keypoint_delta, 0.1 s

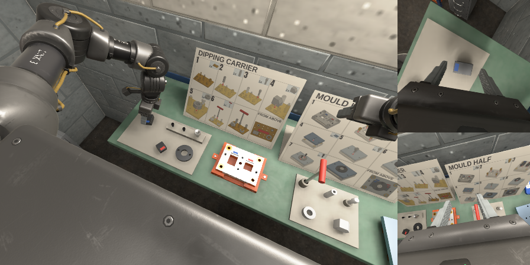R 374 366 266, 21 82 53, 93 0 -37, 60. L -225 663 503, -33 94 5, 16 0 99, 76. Base. Head 25 58. Camera 731, 0 85 53, 100 0 0

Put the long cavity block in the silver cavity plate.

R500500500 L500500500501500500501500500 B500500500 E499500
